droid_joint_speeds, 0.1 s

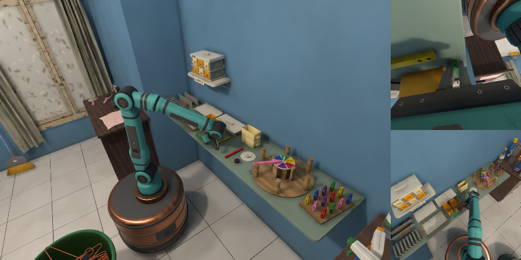R joints 2 -1 117 27 94 -140, 512 88 866, -43 47 -77, -73 -68 0, 13. Base. Camera 754 -1035 1718, -22 81 -55, 98 19 -11

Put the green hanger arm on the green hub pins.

[0.00, -0.01, -0.05, 0.00, 0.05, 0.03, 1.00, 0.000, 0.000, 0.00]
